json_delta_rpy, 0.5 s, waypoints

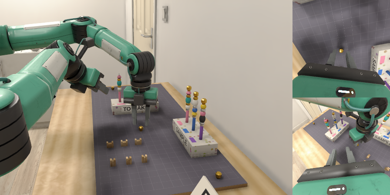R 512 -51 177, 51 58 -63, 75 -66 1, 32. L 646 -51 50, 0 0 -100, 93 -36 0, 32. Base. Camera 497 -869 450, 19 92 -35, 98 -20 0

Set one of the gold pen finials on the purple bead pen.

{"right": {"position": {"x": 0.1, "y": 0.2, "z": 0.0}, "rotation": {"roll": -0.1, "pitch": 0.0, "yaw": 0.0}}, "left": {"position": {"x": 0.6, "y": 0.7, "z": -21.1}, "rotation": {"roll": -0.1, "pitch": -0.1, "yaw": 0.0}}}
